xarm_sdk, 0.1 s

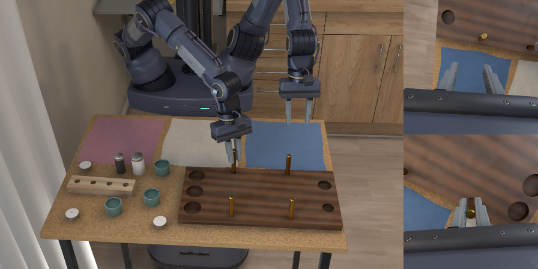R 521 182 85, 22 12 -97, 49 -87 0, 13. L 447 362 177, 25 2 -97, 8 -100 0, 43. Base. Camera 1626 215 1026, -79 -9 -61, -9 100 -3
right.set_servo_cartesian([520.6, 181.9, 84.7, 180.0, -14.6, 29.6])
right.set_gripper_position(104)
left.set_servo_cartesian([447.3, 361.8, 176.8, -179.9, -14.8, 4.6])
left.set_gripper_position(331)
base.move(0.0, 0.0, 0.0)

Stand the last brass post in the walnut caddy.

right.set_servo_cartesian([520.7, 181.8, 81.7, 180.0, -14.7, 29.6])
right.set_gripper_position(64)
left.set_servo_cartesian([447.3, 362.0, 176.7, -179.9, -14.8, 4.6])
base.move(0.1, 0.0, 0.0)
